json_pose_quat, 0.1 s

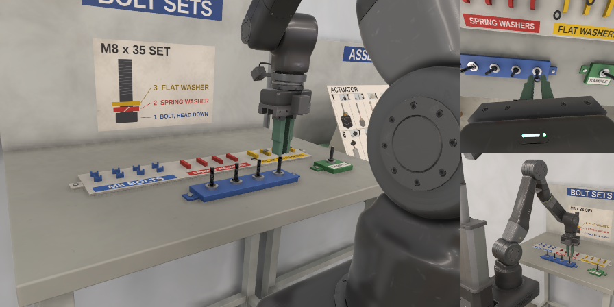R 445 -149 931, 0 0 -100, 18 -98 0, 14. Base. Camera -58 319 1116, 79 -54 -29, -55 -84 6
{"arm": {"position": [0.445, -0.149, 0.931], "rotation": [0.001, -0.996, -0.089, 0.000], "gripper": 0.014}, "base": [0.000, 0.000, 0.000]}

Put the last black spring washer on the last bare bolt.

{"arm": {"position": [0.446, -0.149, 0.927], "gripper": 0.000}}
